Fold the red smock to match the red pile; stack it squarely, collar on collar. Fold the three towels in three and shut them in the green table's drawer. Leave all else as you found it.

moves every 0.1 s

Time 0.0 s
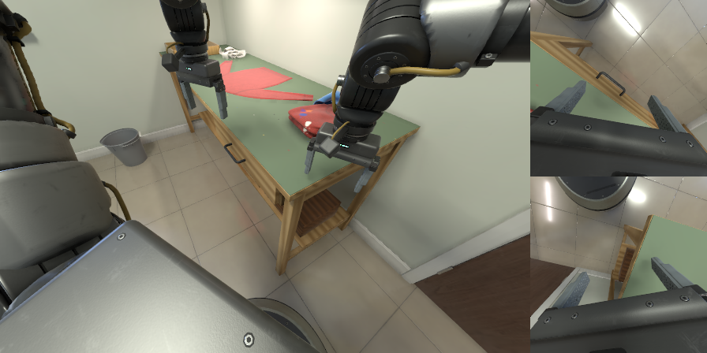C546 R539580324500600500413500550110e580500278 L458560373500600500413500550110e415484325 E530546

hold
E509495
E533484
E566468
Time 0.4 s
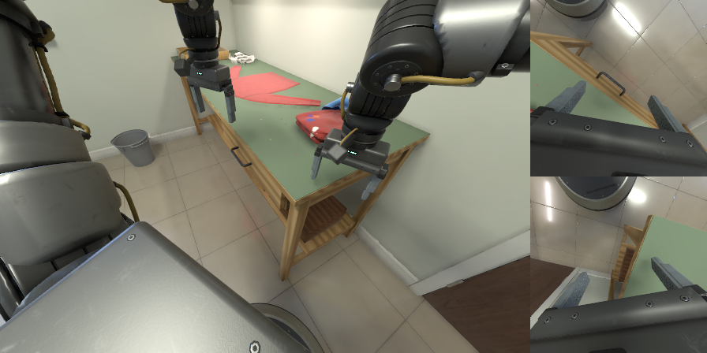C544 R546580321500600500417500556110e583501272 L468561375500600500417500556110e422485330 E534544

E599452
E624440
E636434
E632436
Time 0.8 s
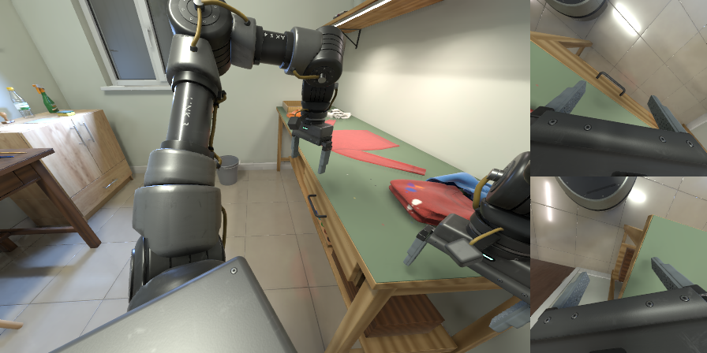C530 R584585284500600500455500589110e593506223 L542566370500600500455500589110e481490353 E563530

E613445
E581461
hold
hold
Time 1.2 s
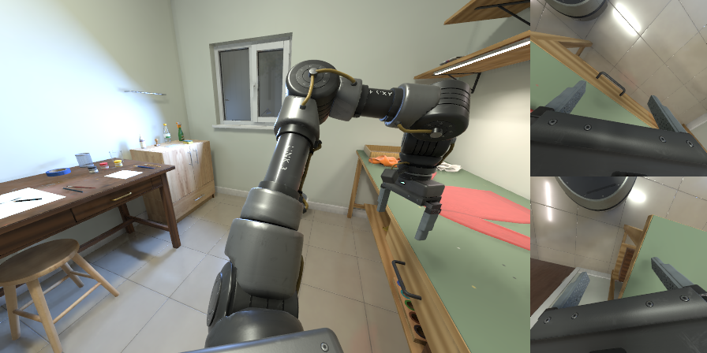C520 R598589252500600500487500599110e586509191 L587570347500600500487500599110e524493351 E582521

hold
hold
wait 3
E496500
E484500
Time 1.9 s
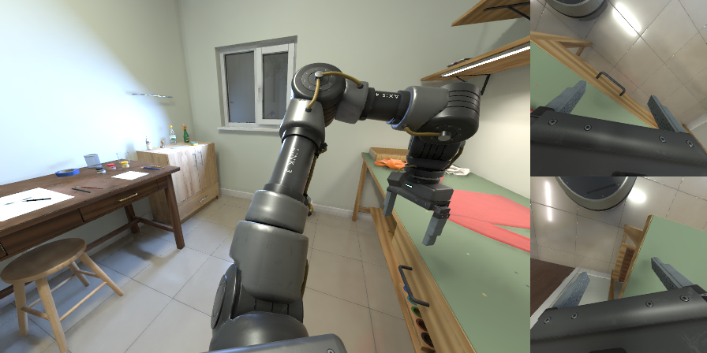C520 R598589251500600500488500599110e585510190 L588570346500600500488500599110e525494351 E583520

E465500
E441500
E417500
E394500
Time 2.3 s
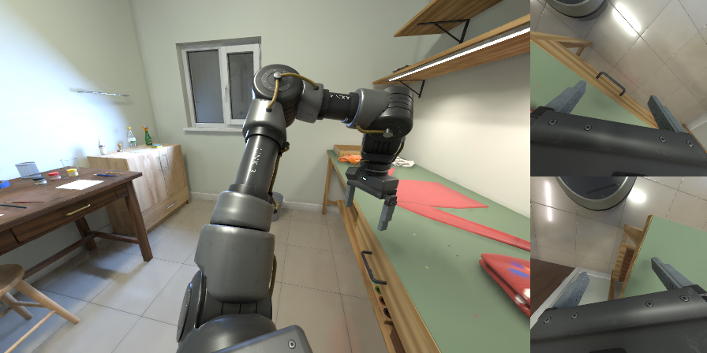C520 R591589271500600500468500595110e591510209 L562570362500600500468500595110e499494354 E571520

E372500
E353500
E338500
E326500
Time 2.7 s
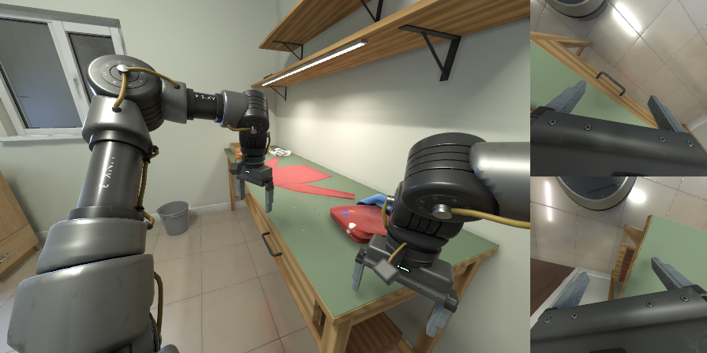C520 R552589314500600500421500561110e586510263 L478570374500600500421500561110e429494333 E538520

E318500
E315500
E315500
E319500
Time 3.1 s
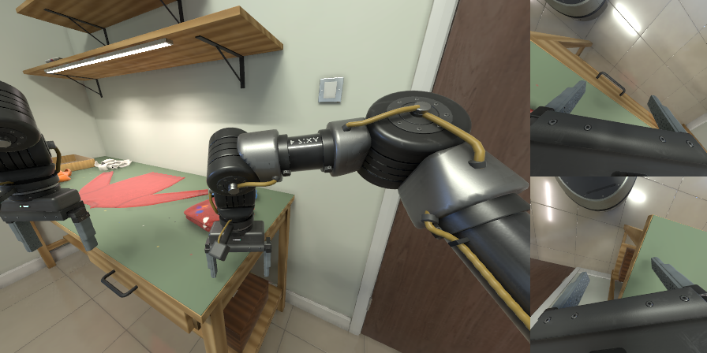C520 R475589326500600500401500488110e536510314 L380570316500600500401500488110e375494253 E493520

E327500
E338500
E353500
E372500
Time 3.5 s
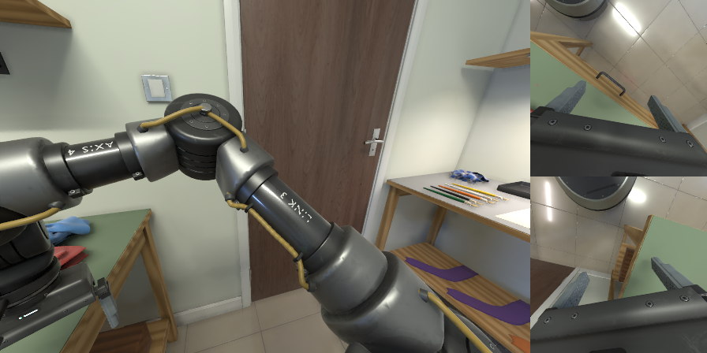C520 R416589287500600500433500426110e470510317 L351570217500600500433500426110e389494166 E452520

E393500
E416500
E441500
hold
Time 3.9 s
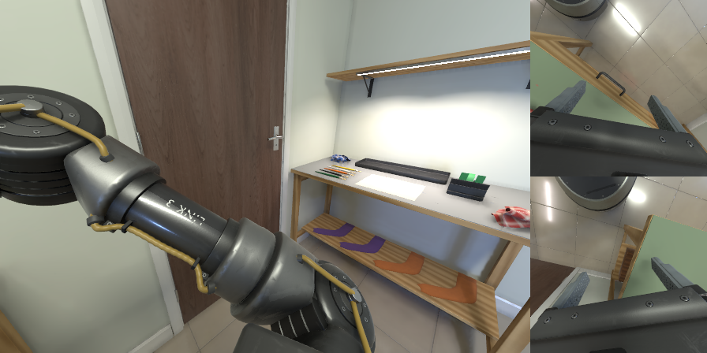C520 R399589249500600500468500405110e437510298 L367570159500600500468500405110e422494127 E429520

hold
hold
hold
hold
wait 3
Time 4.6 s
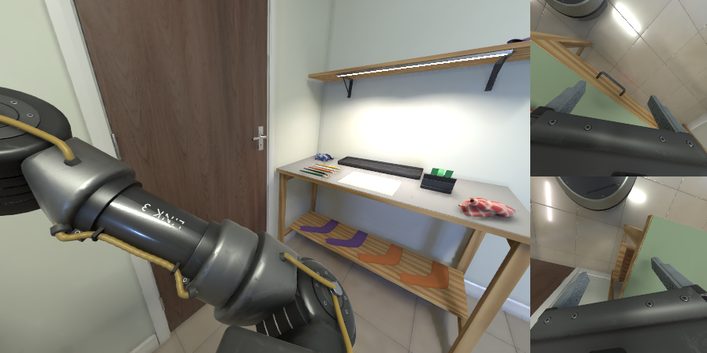C520 R398589244500600500473500404110e433510295 L371570153500600500473500404110e427494123 E426520

R500497500 L500497500
R500494500e500494500 L500493500e500494500
R500489500e500488500 L500488500e500488500
R500484500e499484501 L500484500e499483499
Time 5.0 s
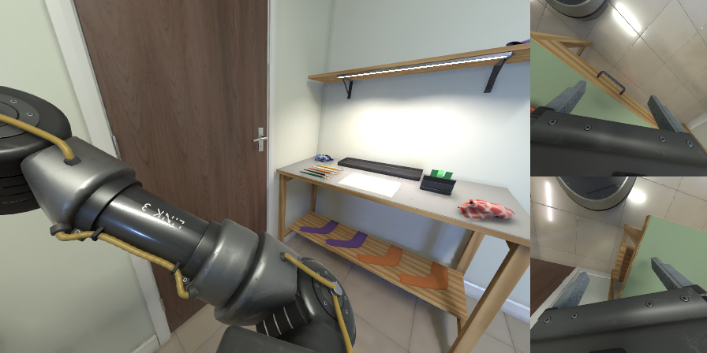C520 R398589244500600500473500404110e433510295 L371570152500600500473500404110e428494124 E426520

R501480500e499480500 L501481500e500480499
R500476500e500477500 L500477500e500477500
R500473500e502474500 L500473501e501475502
R500472500e502474499 L500471501e501475502
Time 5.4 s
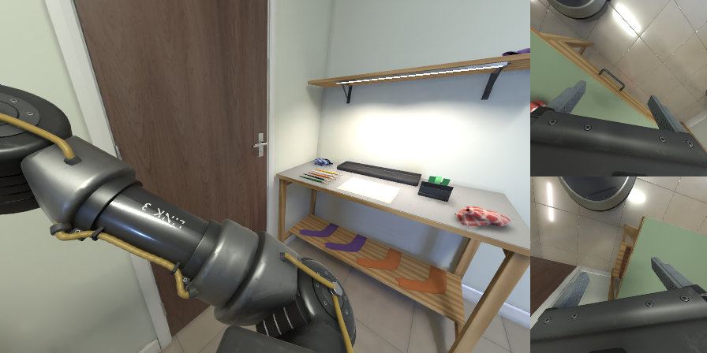C520 R398588244500600500473500404110e433510295 L371569153500600500473500404110e428494124 E426520

R501473500e501475500 L500472500e501475502
R500475500e500476500 L500475500e501476500
R500477500e500476500 L500477500e500476500
R500477501e500476500 L500477500e500477500
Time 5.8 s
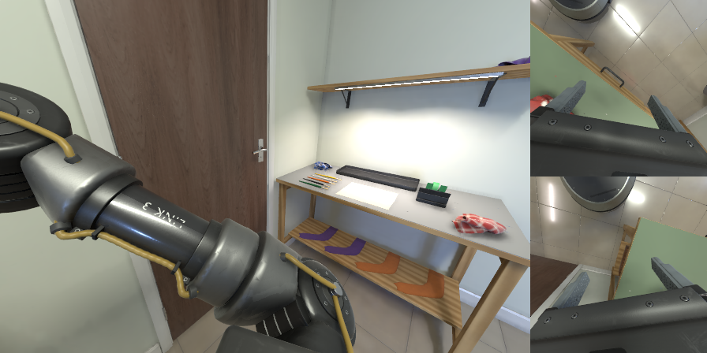C520 R398588244500600500473500404110e434510295 L371568153500600500473500404110e428494124 E426520

R500476501e500477500 L500476500e500477500
R500477500e500478500 L501477500e500477500
R500477500e500477500 L500477500e500477500
R500478500e500477500 L500478500e500477500
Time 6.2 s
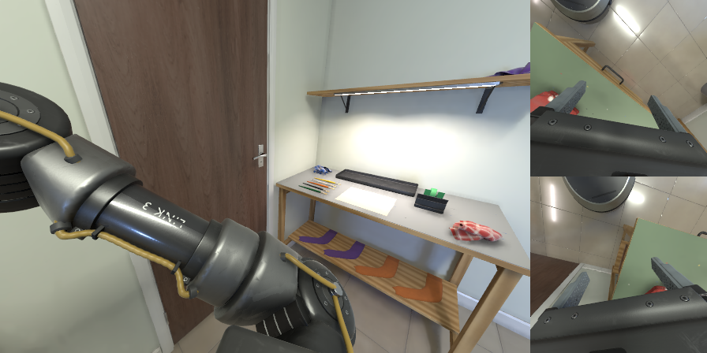C520 R398587244500600500473500404110e434510295 L371568152500600500473500404110e428494124 E426520

R500478500e500477500 L500478500e500478500
R500478500e500478500 L501478501e500478500
R501478500e500479500 L500478500e500478500
R500476500e500477500 L500476500e500477500
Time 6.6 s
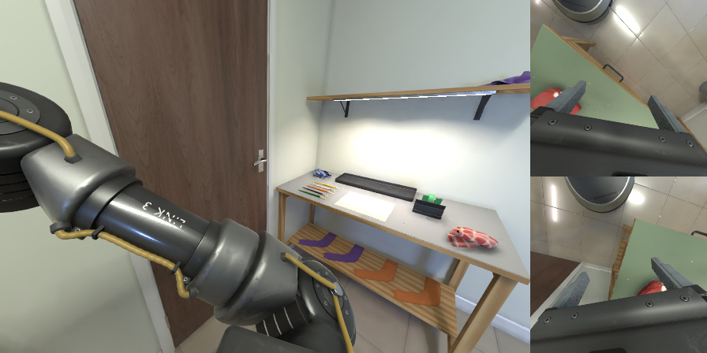C520 R398587244500600500473500404110e434510295 L371568152500600500473500404110e428494124 E426520

R500477500e500477500 L500477500e500477500
R500478500e500477500 L500478501e500477499
R501478500e500477500 L500478500e500477500
R500476500e500477500 L500476500e500477500
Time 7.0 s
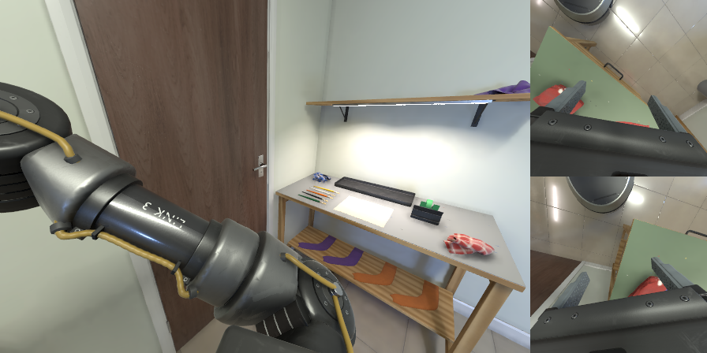C520 R398588244500600500473500404110e434510295 L371569152500600500473500404110e428494124 E426520

R500477500e500477500 L500476500e500477500
R500478500e499478501 L501477500e500478499
R500477501e500477500 L501477500e500477500
R500476500e500477500 L500477500e500477500
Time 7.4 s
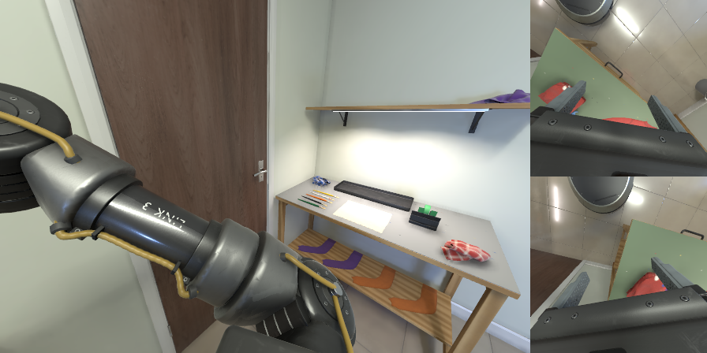C520 R398587244500600500473500404110e434510295 L371568152500600500473500404110e428494124 E426520

R500476500e500476500 L500477500e500476501
R501476500e500477500 L500476501e500476500
R500477501e500477500 L500476501e500477500
R500477500e500477500 L500477500e500477500
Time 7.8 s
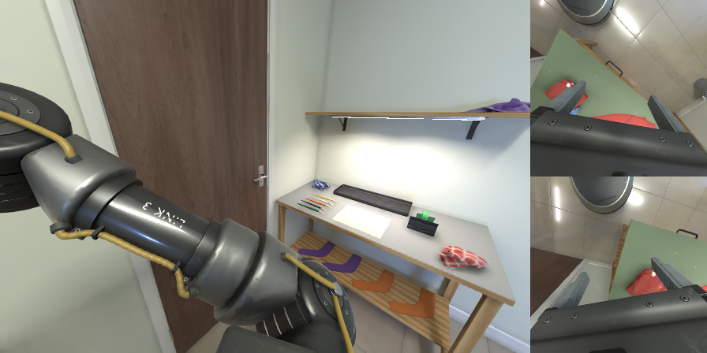C520 R398587244500600500473500404110e434510295 L371568153500600500473500404110e428494124 E426520

R500478500e500477500 L500478500e500478499
R500480500e499479501 L500480500e499479498
R500484500e497482501 L500484500e498481497
R500489500e498487501 L500489500e499486498
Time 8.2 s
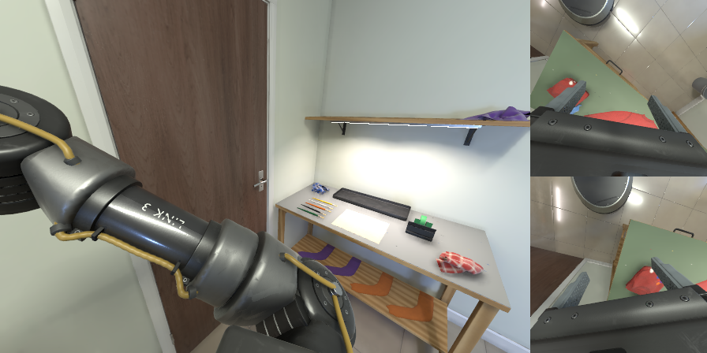C520 R398589244500600500473500404110e433510295 L370570153500600500473500404110e427494124 E426520

R501494500 L500494500
hold
hold
hold
hold
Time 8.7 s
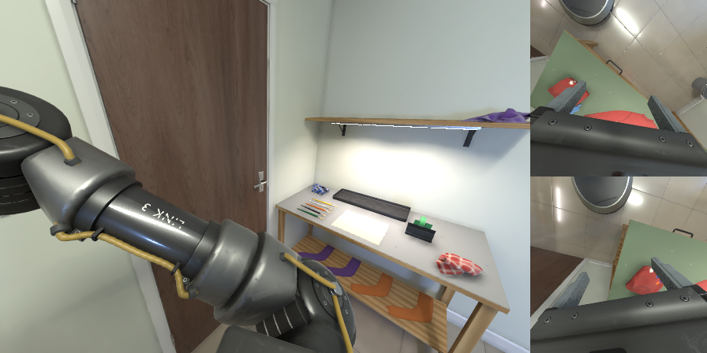C520 R398589244500600500473500404110e433510295 L371570152500600500473500404110e427494124 E426520

E501500
E512501
E532504
E560509
E589513
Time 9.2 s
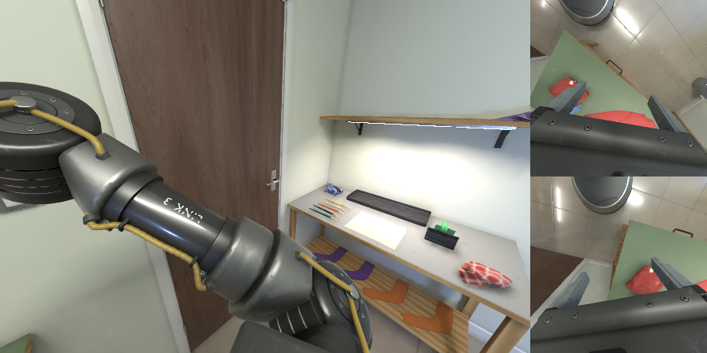C521 R401589254500600500463500407110e441509302 L363570167500600500463500407110e417493132 E432521

E616517
E638521
E656524
E668525
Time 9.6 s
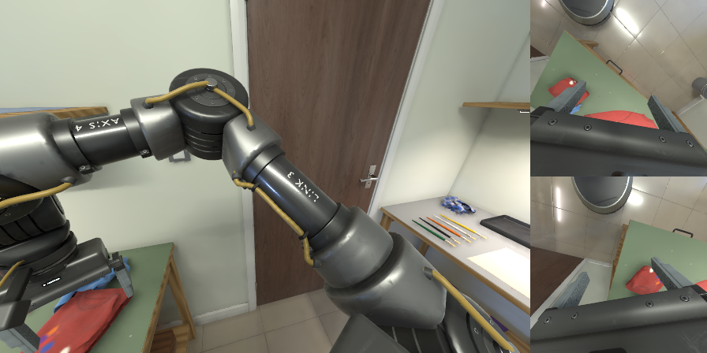C525 R429587301500600500420500440110e487507321 L351568245500600500420500440110e379491188 E463526

E674526
E673526
E666525
E653523
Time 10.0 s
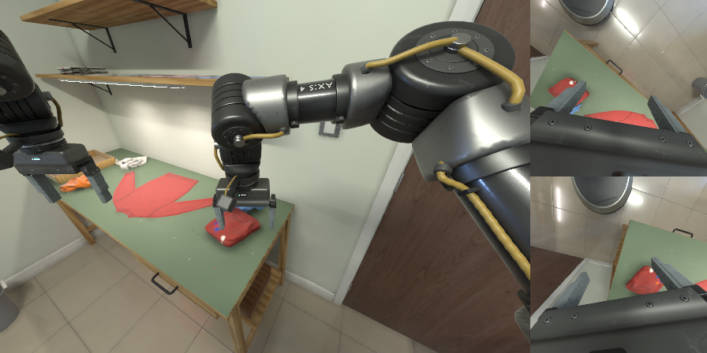C532 R496584330500600500400500509110e553505305 L402565341500600500400500509110e384489279 E505532

E634520
E611516
E583512
E553508
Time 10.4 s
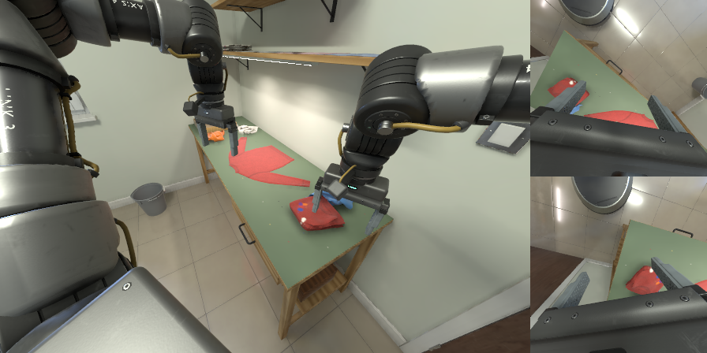C536 R547583318500600500418500557110e584503269 L470564375500600500418500557110e424487330 E535536

hold
hold
hold
hold
